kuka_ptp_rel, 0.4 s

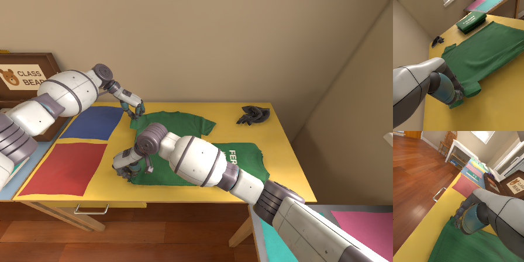R joints 63 8 -63 97 53 -69 -23, 533 275 784, 0 6 -100, 0 100 6, 0, tips 23 54 151, 31 71 154, 5 65 152. L joints 91 37 -70 49 106 -77 -86, 851 328 817, 0 6 -100, -1 100 6, 0, tips 20 -46 153, 29 -63 155, 5 -61 153. Torso joints 465. Base. Head 0 48. Camera 202 0 1423, 67 0 -74, 0 -100 0

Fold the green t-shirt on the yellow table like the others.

R: PTP_REL {A1 -0.81, A2 2.44, A3 1.54, A4 3.02, A5 1.66, A6 0.92, A7 -0.82}
L: PTP_REL {A1 1.80, A2 -0.31, A3 -1.01, A4 6.36, A5 -3.00, A6 0.50, A7 7.65}
